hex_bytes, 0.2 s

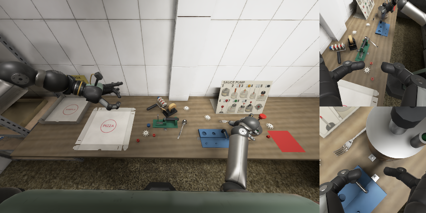R 563 680 381, 39 85 36, 74 -6 -67, 40, tips 0 -30 129, 23 103 129, 0 28 131, -23 102 129. L -186 365 353, 79 59 17, 21 0 -98, 29, tips 0 25 129, 23 -101 130, 0 -22 131, -23 -103 129. Base. Camera 1653, 0 76 65, 100 0 0

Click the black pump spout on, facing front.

6D8676874804852822AE8800800800800800800800800800800800800800800800800800800C3C800800800800800800800800800800800800800800800
